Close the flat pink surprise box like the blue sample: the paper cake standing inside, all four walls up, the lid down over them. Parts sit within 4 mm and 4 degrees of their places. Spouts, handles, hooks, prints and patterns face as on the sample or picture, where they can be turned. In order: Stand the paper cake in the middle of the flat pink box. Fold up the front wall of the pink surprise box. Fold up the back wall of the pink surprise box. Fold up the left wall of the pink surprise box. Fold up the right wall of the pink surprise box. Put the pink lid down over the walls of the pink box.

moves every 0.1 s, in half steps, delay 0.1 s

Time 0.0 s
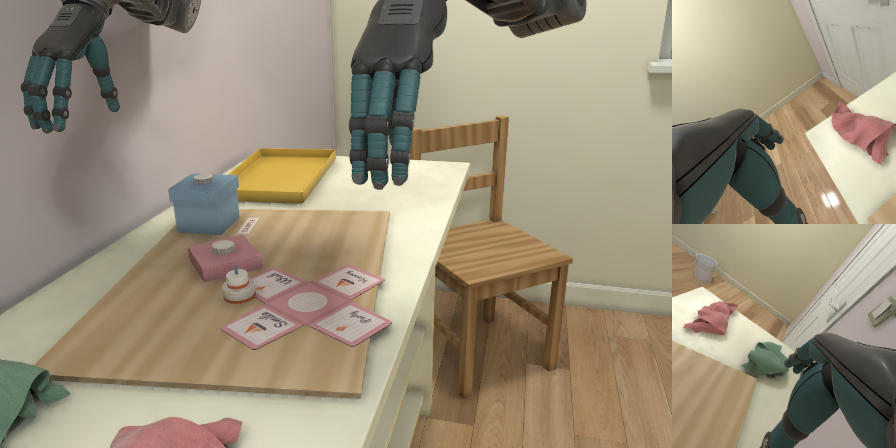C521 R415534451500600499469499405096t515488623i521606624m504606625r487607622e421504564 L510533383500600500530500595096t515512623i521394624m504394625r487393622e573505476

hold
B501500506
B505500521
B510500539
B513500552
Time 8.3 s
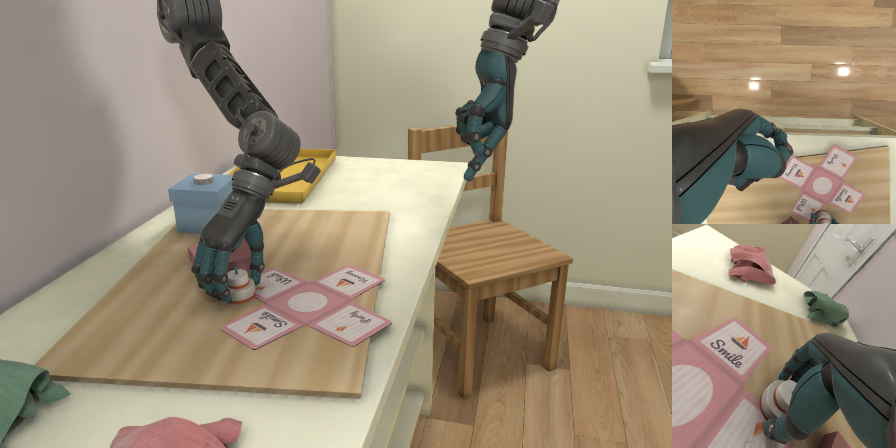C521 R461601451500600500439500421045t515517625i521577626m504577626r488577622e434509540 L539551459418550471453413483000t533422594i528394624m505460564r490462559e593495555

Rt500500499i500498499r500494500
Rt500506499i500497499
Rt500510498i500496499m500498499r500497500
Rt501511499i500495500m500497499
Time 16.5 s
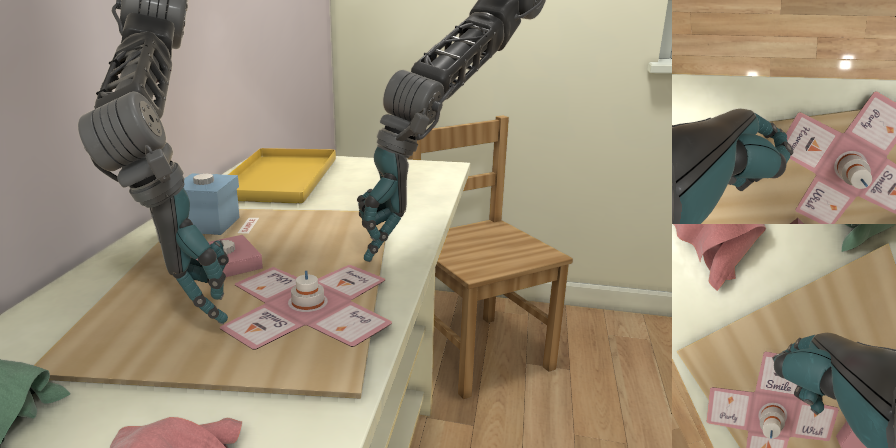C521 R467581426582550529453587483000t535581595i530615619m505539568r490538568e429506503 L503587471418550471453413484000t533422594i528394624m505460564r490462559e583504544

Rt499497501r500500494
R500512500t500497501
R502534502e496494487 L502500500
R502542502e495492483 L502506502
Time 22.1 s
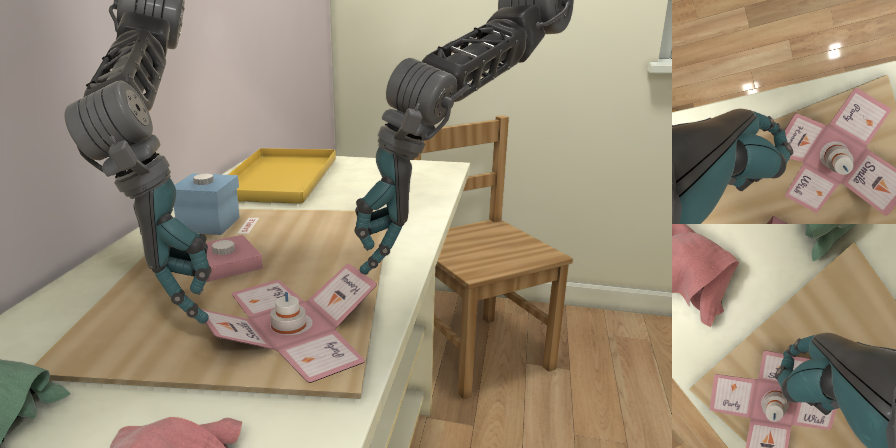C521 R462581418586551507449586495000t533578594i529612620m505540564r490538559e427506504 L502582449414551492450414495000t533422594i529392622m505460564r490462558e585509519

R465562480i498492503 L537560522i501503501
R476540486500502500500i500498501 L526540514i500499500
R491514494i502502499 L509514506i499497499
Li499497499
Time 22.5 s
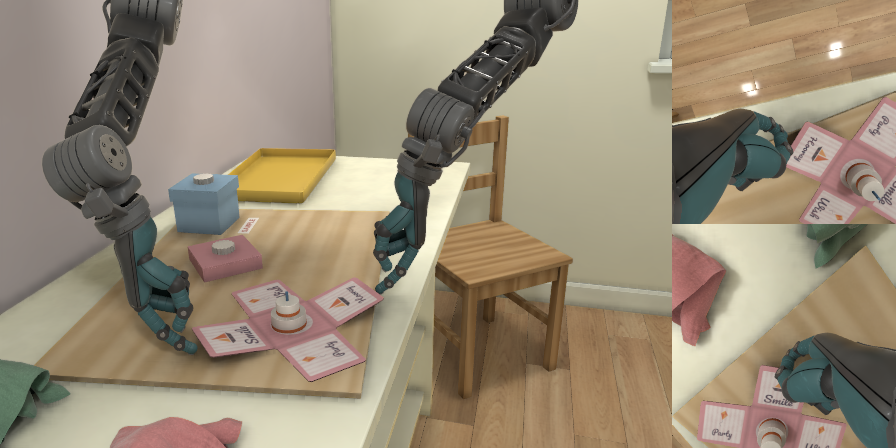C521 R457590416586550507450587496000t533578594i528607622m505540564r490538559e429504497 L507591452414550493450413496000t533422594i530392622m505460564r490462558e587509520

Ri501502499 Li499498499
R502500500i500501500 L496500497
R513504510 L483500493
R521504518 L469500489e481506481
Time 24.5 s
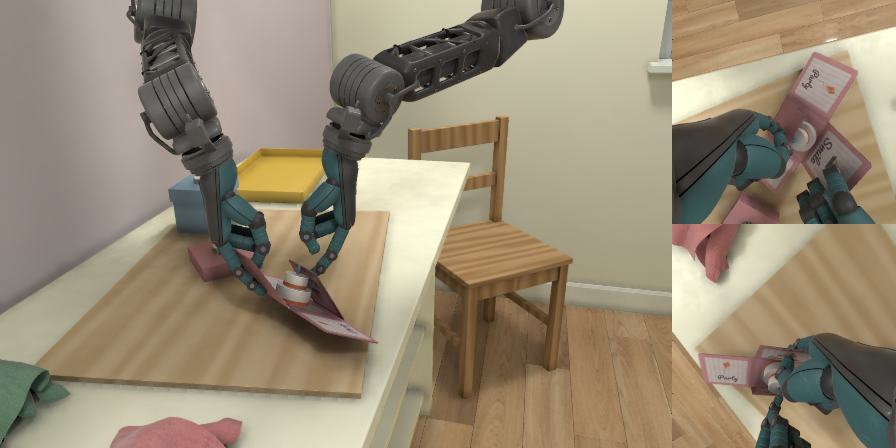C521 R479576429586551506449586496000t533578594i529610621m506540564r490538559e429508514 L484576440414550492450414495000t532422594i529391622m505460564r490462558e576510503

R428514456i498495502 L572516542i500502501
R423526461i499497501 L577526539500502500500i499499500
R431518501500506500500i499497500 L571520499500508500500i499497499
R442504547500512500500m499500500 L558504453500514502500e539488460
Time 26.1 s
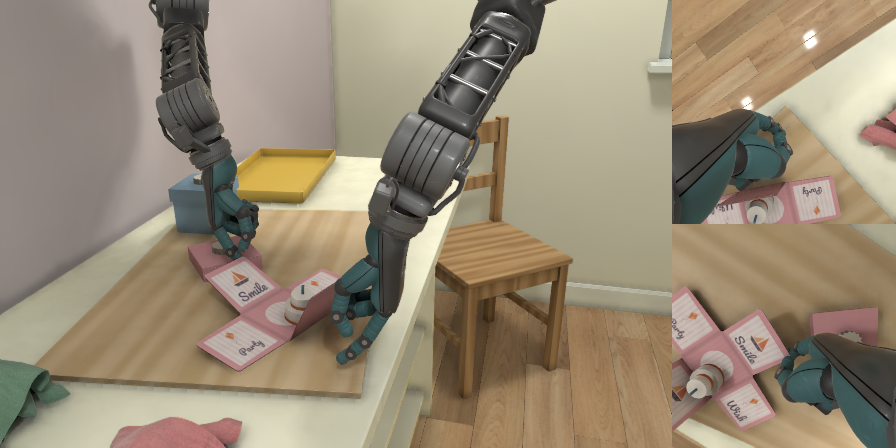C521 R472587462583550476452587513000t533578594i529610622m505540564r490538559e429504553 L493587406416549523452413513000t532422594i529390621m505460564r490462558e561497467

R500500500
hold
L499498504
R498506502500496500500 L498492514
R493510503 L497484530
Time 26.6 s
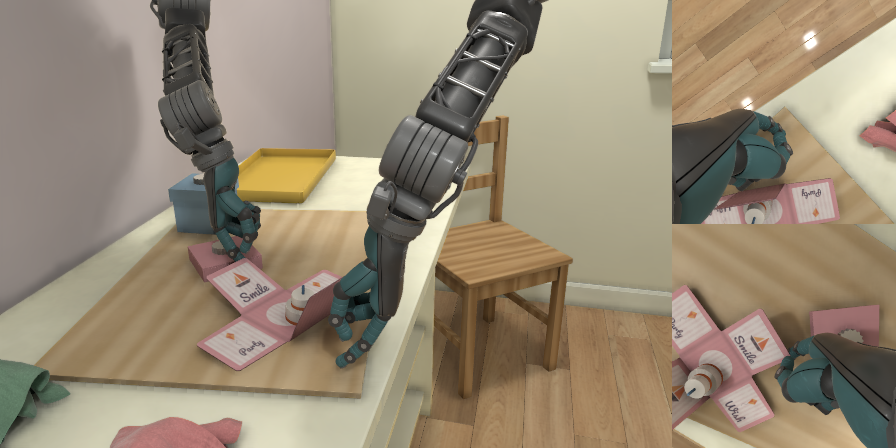C521 R472587462583550477452587513000t533578594i529610622m505540564r490538559e429504553 L492587406416550523452413513000t532422594i529390621m505460564r490462558e562498469

R488512502500496500500 L497478544500498500500
R482510501 L494474550
R477506494500500500500 L494472550e544520540
R473504490 L494472550500498500500e541516535
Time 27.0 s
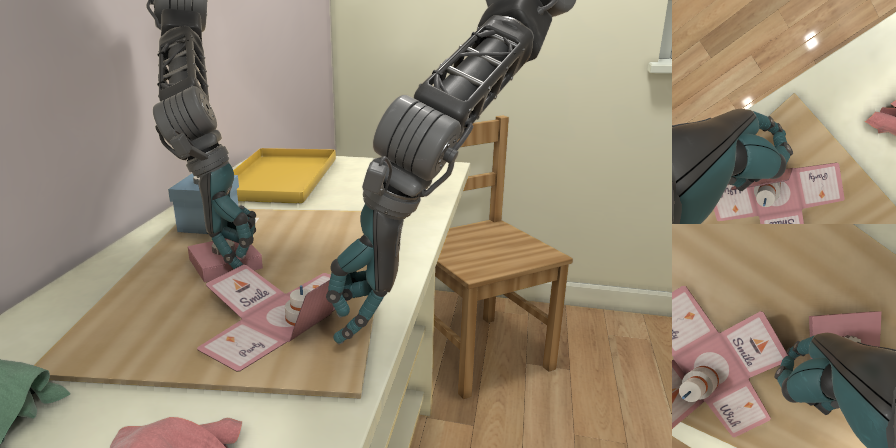C521 R469589463584550479452587512000t533578594i529610622m505540564r490538559e427504552 L492582415416550522451414513000t532422594i529390621m505460564r490462558e572503478

R474502484 L495476544
R475502482 L494480538
R477500480 L498484528500500502500
R481500483 L498486524
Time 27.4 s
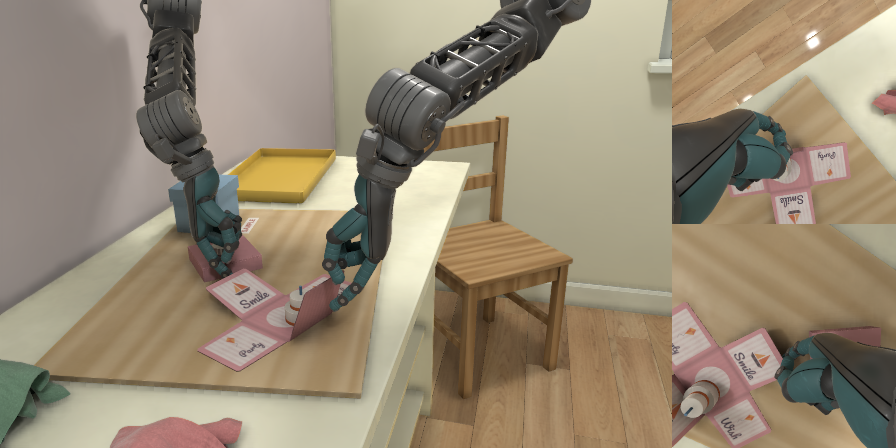C521 R464590459584550479452587512000t533578594i529610622m505540564r490538559e425505549 L491577424416551521451414512000t532422594i529390621m505460564r490462558e577506484

R489500490
L499498504
R500500500
hold
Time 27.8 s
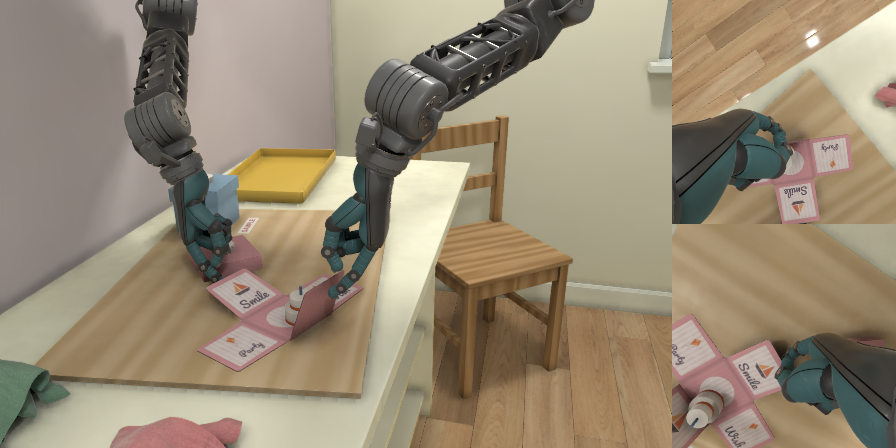C521 R462590457584550479452587512000t533578594i529610622m505540564r490538559e424505548 L491576427416550521452413513000t532422594i529390621m505460564r490462558e578506485

hold
hold
R500488500 L493496505
R502476498 L486494512
R507468495 L474492520
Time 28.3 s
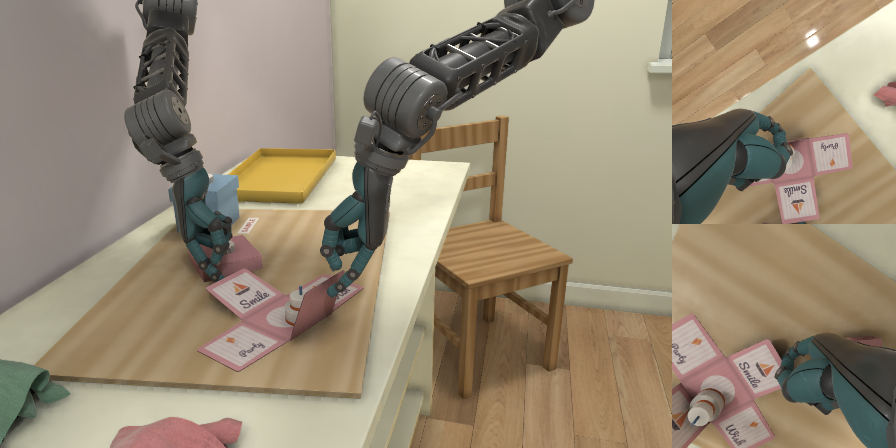C521 R462587457584550479452587512000t533578594i529610622m505540564r490538559e424505549 L489575428416550521452413513000t532422594i529390621m505460564r490462558e578506486

R511466492 L468492525
R516464486 L463496528
R523462481 L465502527
R530462477 L472506522
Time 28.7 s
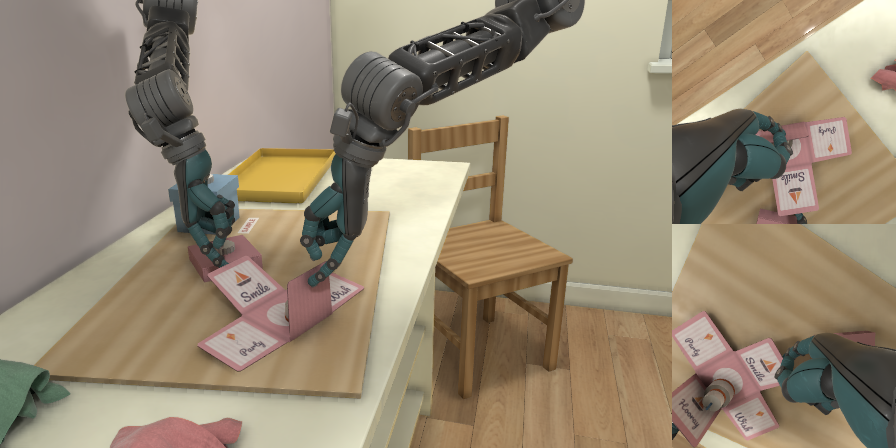C521 R465580455584550479451587512000t533578594i529610622m505540564r490538559e425505549 L482575434416550521452413513000t532422594i529390621m505460564r490462558e575507488

R532466475 L479508517
R521480483 L488504510
R507492493i500501499
Ri500500499
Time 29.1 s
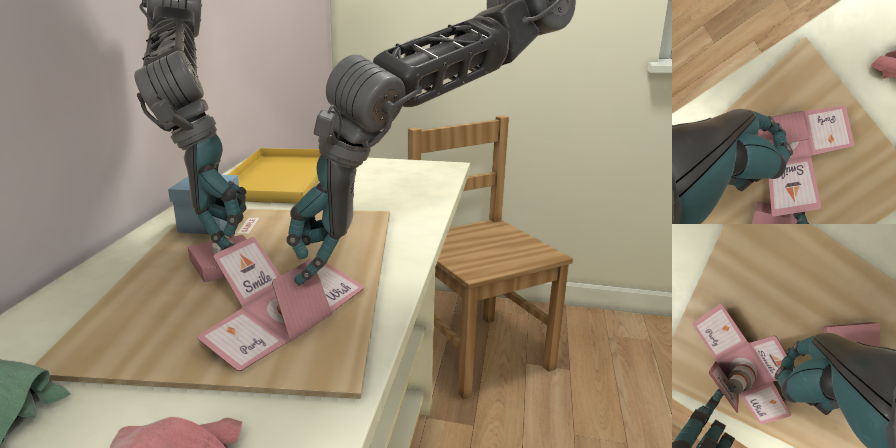C521 R469575451584550479451587512000t533578594i529610621m505540564r490538559e426506546 L479575436416550520452413513000t532422594i529390621m505460564r490462558e573508489

R500500500
Li500501500
R498504502i500500501
R493522505 L503500496
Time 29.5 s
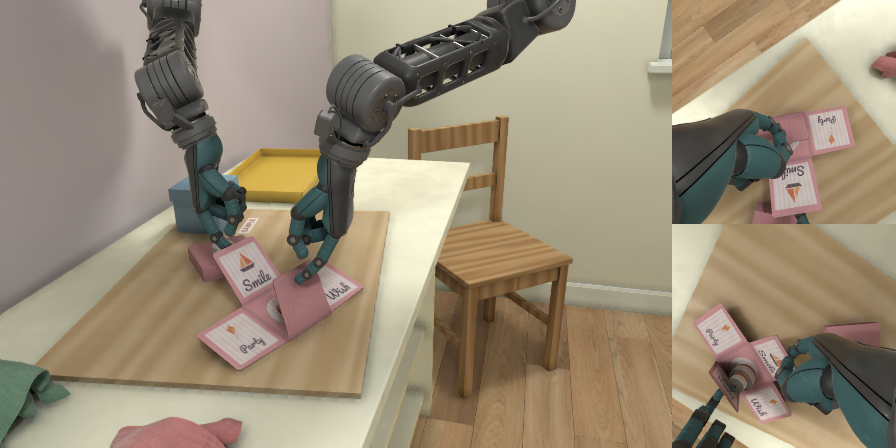C521 R469575451584550479452587512000t533578594i529611621m505540564r490538559e426506546 L479575436416550521452413513000t532422594i529390621m505460564r490462558e573508489

R489542508 L509498491502498500500
R484546514i500499500 L523496481
R479542515 L537496472500500500500i500499500
R479536517e488496500 L546502465
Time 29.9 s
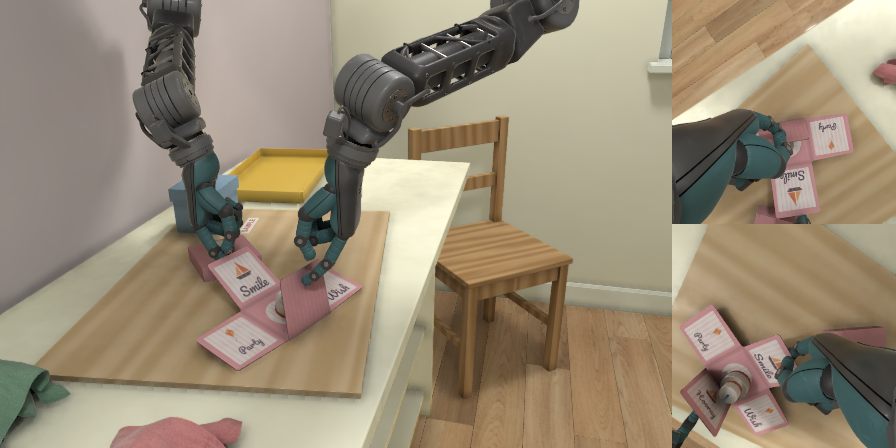C521 R466584454584550479452587512000t533578594i528610621m505540564r490538559e426506547 L484575432416550520452413512000t532422594i529390621m505460564r490462558e575507488

R481532515 L552512468
R484522514 L555516497e539496506
R488512512 L555520535e552502531
R496502512 L537528571e546508552
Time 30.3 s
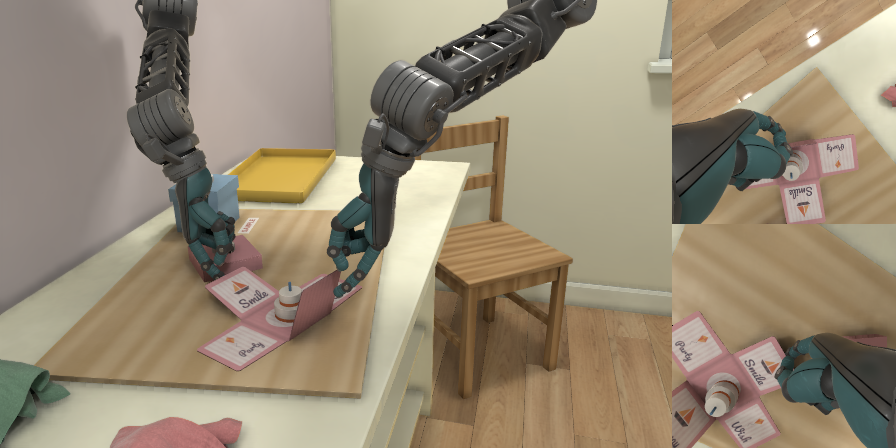C521 R463589457584550479452587512000t533578594i528610621m505540564r490538559e424505547 L496578431416550520451413512000t532422594i529390621m505460564r490462558e583506489

R504498513 L504534588e525510557
R508498513 L463536577
R510500512 L436536555
R509500509 L433532536
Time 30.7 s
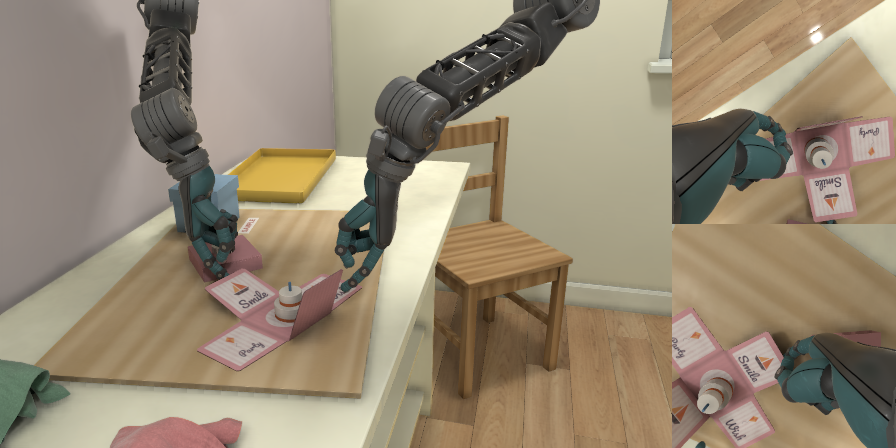C521 R464589459584550479451587512000t533578594i528610621m505540564r490538559e425505550 L490585447416550520452413512000t532422594i529390621m505460564r490462558e582509498

R507500507 L451530527
R505500505 L475524514
L491518505
L498510500
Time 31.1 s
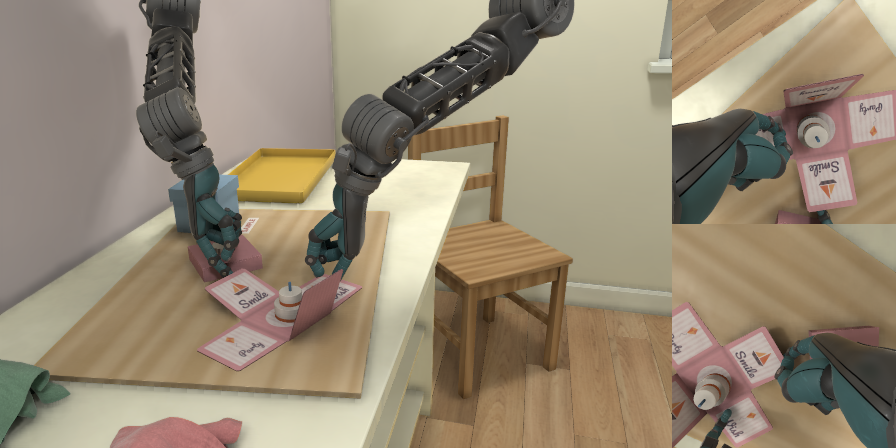C521 R465589460584550479452587512000t533578594i528610621m505540564r490538559e425504551 L484591451416550520452413512000t532422594i528391622m505460564r490462558e576510499

L500506502
hold
hold
R503484494 Li501495498
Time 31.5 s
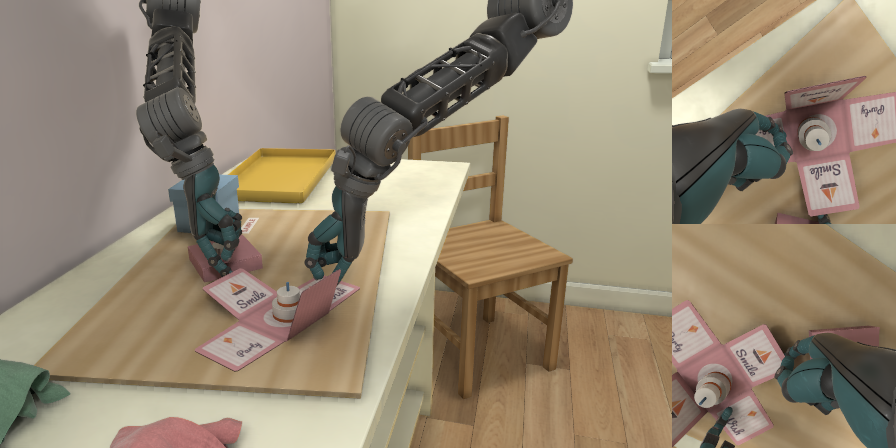C521 R465589460584550479452587512000t533578594i528610621m505540564r490538559e425504551 L484591450416550520451414512000t532422594i528393622m505460564r490462558e576510499

R510470489
R521460481 Li501494498
R532456475 Li501494498
R540458468 Li501493497
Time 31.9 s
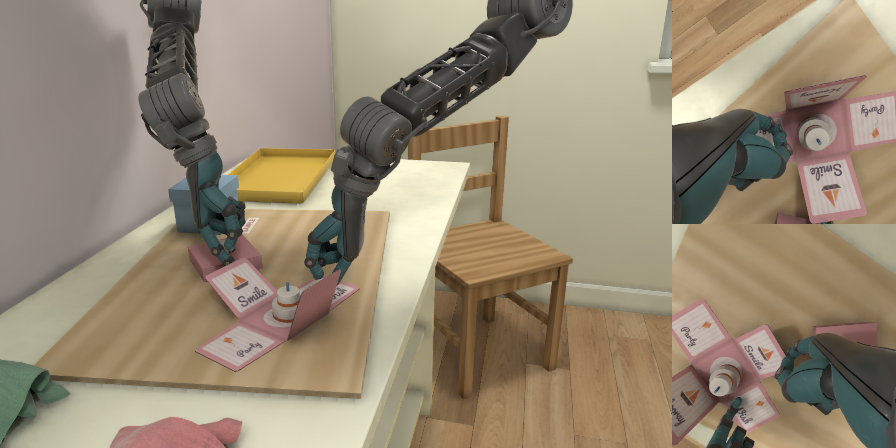C521 R469581457584550479451587512000t533578594i528610621m505540564r490538559e426505550 L483591450416550520451414512000t532422594i528393622m505460564r490462558e576510499

R539468470500498500500
R527482482 Li501492497
Li501493497
R500500500i501499500
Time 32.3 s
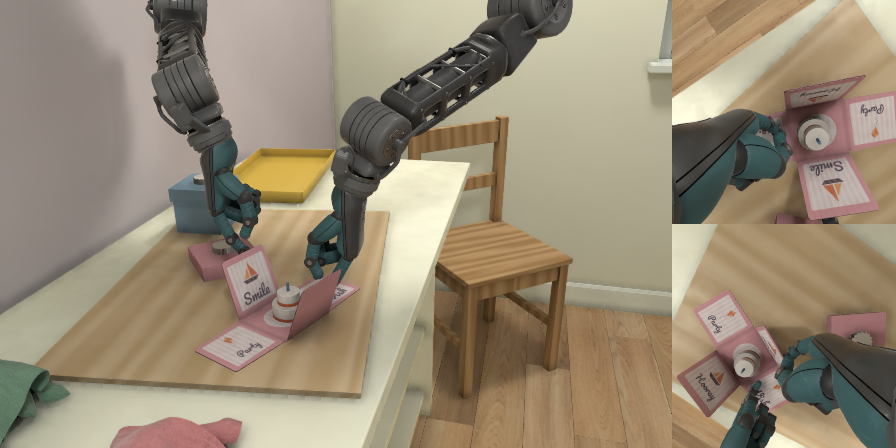C521 R475577452584550479451586512000t533578594i528610621m505540564r490538559e429507547 L483591451416550520451414512000t532422594i528392622m505460564r490462558e576510499

Li501492497
R502500498 Li501493498
R518496487
R537496474i500499501 Li501492497
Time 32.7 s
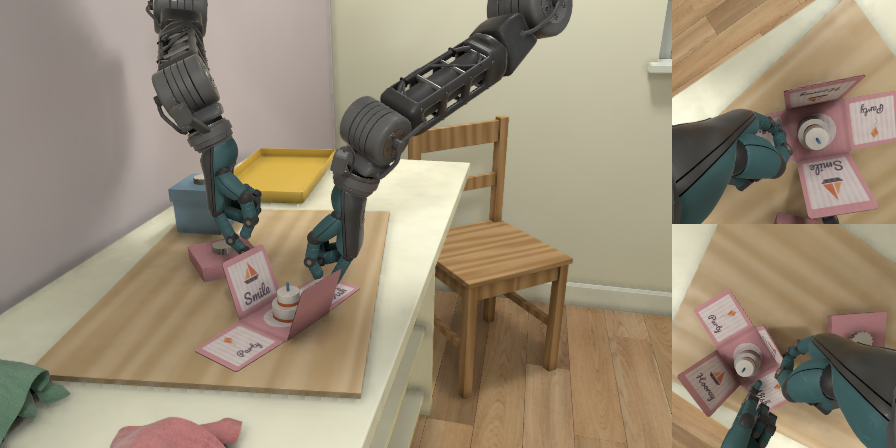C521 R476576451584550479451587512000t533578594i529610621m505540564r490538559e430507546 L483591451416550520451414512000t532422594i528392622m505460564r490462558e576510499

R546502467 Li501491496
R543510471e511510459 Li502491496
R534516475e493506458 Li502490496
R522516479e495504467 Li502490496
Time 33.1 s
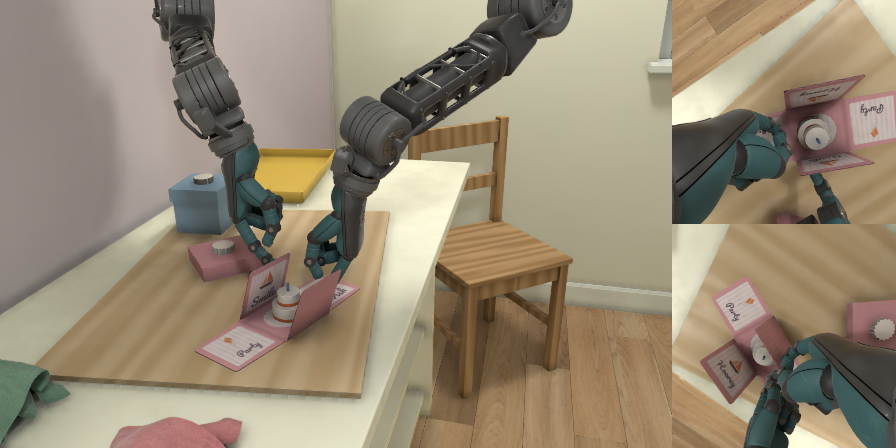C521 R485578445584550479451587512000t533578594i529609622m505540564r490538559e432509537 L483591451416550520451414512000t532422594i528392622m505460564r490462558e576510499

R509508491e500502486
R497496504i500501500 Li502490495
R479488519
R463484530i500501499
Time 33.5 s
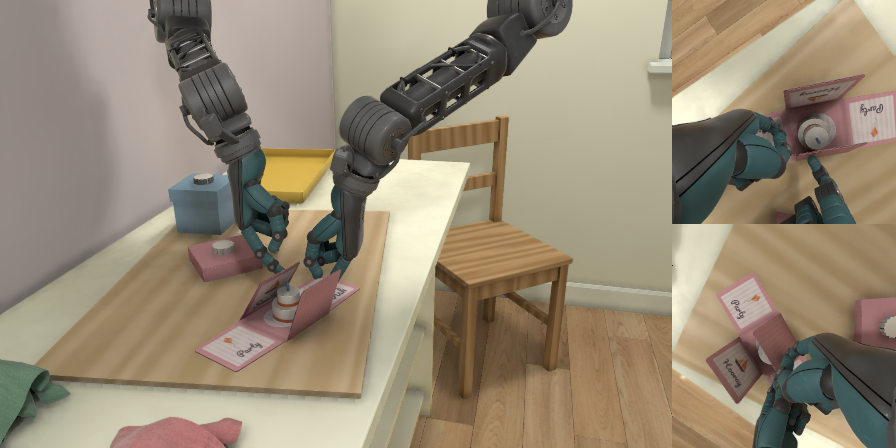C521 R484578445584550479451587512000t533578594i529610622m505540564r490538559e431509537 L483591451416550520451413512000t532422594i529391622m505460564r490462558e576510499

R449492540 Li502489495
R445502542 L504504501
R445514540 L506492501
R447522530 L508482501
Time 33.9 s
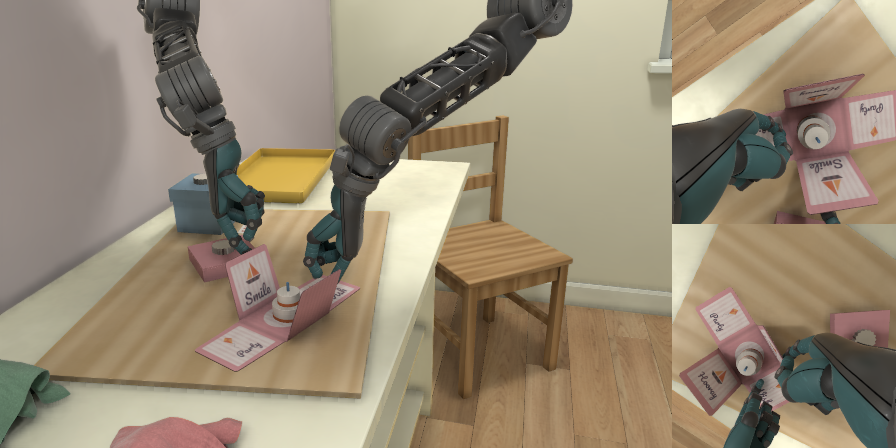C521 R473578453584550479451587512000t533578594i529610621m505540564r490538559e424505546 L483590451416550520451413512000t532422594i530387620m505460564r490462558e576510499

R446518493500494500500 L511484508500494500500
R443510454500488500500 L512490516500488500500i499504502
R435504427500482500500 L513496522500484500500i499508504
R436504419500480500500 L514496529500484500500i499508504
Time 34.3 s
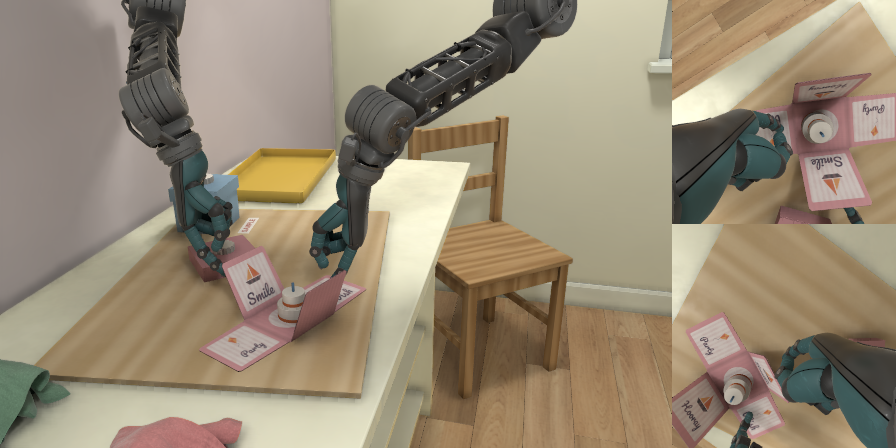C521 R461581447586550486451587508000t533578594i529610621m505540564r490538559e418505538 L486587453415550514450414509000t532422594i530385619m505460564r490462558e580510504

R448506409500480500500 L517498533500482500500i499505502e524498538
R471508404500482500500 L519496533500480502500
R506508402500482500500 L519496533500480502500
R531510408500482502500 L517498533502480500500
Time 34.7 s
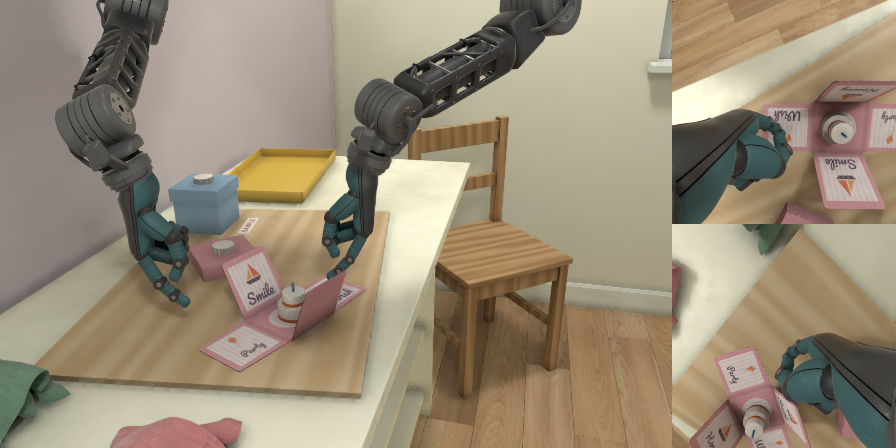C521 R454582427587549498451587501000t533578594i529610621m505540564r490538559e418505515 L489587460413550502450413502000t532422594i529390621m505460564r490462558e585510514

R545512420500482502500 L514498527500482500500
R543514436500484502500 L512500524500486500500
R531518456500488502500 L511504522500488500500
R521522471500492502500 L508506513500490500500
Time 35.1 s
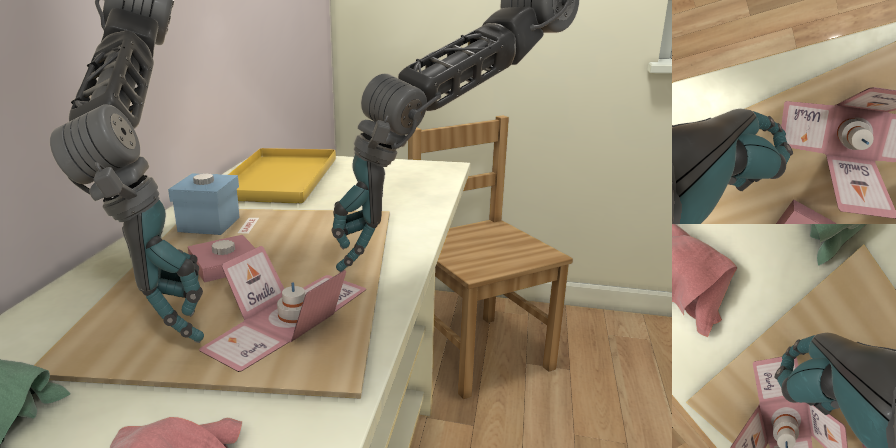C521 R462585413586550509450587495000t533578594i529610621m505540564r490538559e427503495 L492587465414550492450413496000t532422594i529390621m505460564r490462558e587509522

R510516487 L503506507500494500500
R503506496500500500500 L499502504
L500500502
hold
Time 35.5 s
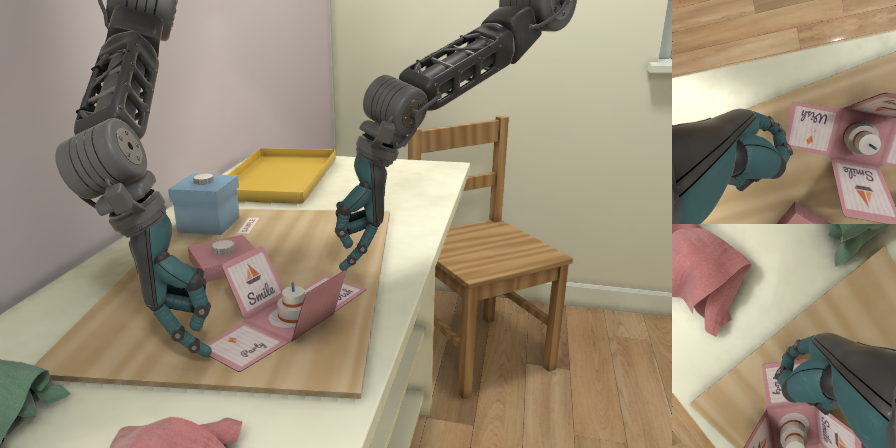C521 R463587412586550510450587494000t533578594i529610621m505540564r490538559e429502492 L493587466414550490451413494000t532422594i529390621m505460564r490462558e587509523

hold
hold
R506510499500502500500 L509510495500502500500
R510520500500504500500 L517522493500504500500
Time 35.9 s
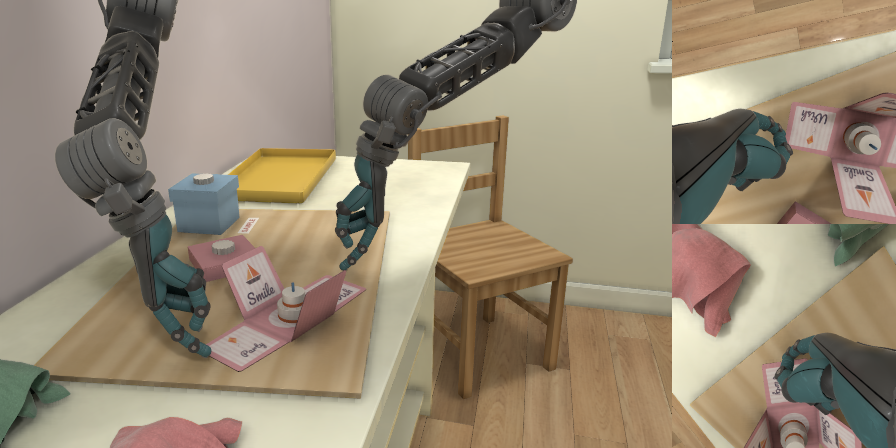C521 R464588412586550509450587495000t533578594i529610621m505540564r490538559e429502492 L493588466414550490451413495000t532422594i529390621m505460564r490462558e587509523

R510522500500504500500 L515522492
R506516503 L503516496
R509508509 L491508492
R513504518i500501500 L488502486
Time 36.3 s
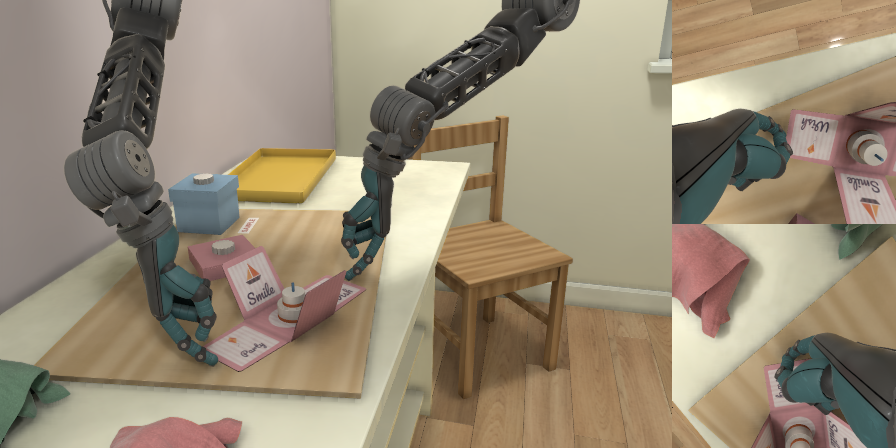C521 R466591412586550508450586495000t533578594i529608622m505540564r490538559e431502491 L495591464414550491450413495000t532422594i528393622m505460564r490462558e587509521

R511494518 L490492488i501496499e496504485
R508482513i498502500 L491480492i503496499
R508466511i497499501 L493462493
R510450512e477506529 L490448488i504501500
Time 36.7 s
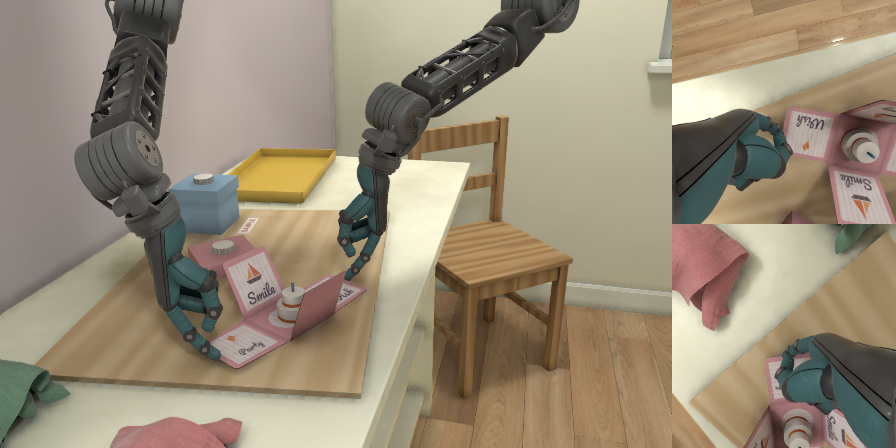C521 R467587414586551507449586495000t533578594i531615620m505540564r490538559e429504496 L494587463414551491450414495000t532422594i527386620m505460564r490462558e587509520

R515448521i496494502e476506535 L485444481
R517456521 L481452479i504503501
R505492505i495493502 L497488495498502502500i504505502
R486532484i495494502 L515528519i504506502
